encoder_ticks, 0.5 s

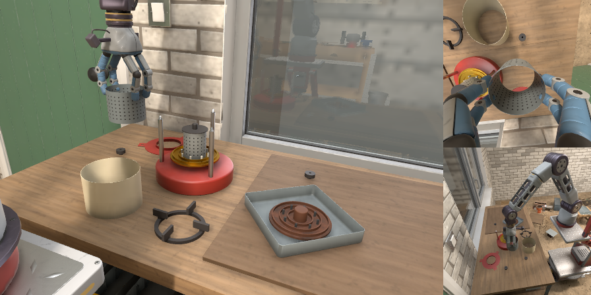R joints -18 32 102 0 46 -64, 747 175 221, 1 0 -100, 13 99 0, 81, tips 18 -49 147, 18 48 147, -18 48 147, -18 -48 146. Torso joints 522. Camera 119 -330 402, 86 33 -39, 38 -93 4
1840,2408,3208,2049,2569,1315,81,18,-49,147,18,48,147,-18,48,147,-18,-48,146,522

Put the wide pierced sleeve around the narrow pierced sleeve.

1969,2370,3184,2048,2635,1187,66,18,-35,146,18,26,145,-18,27,145,-18,-25,144,522
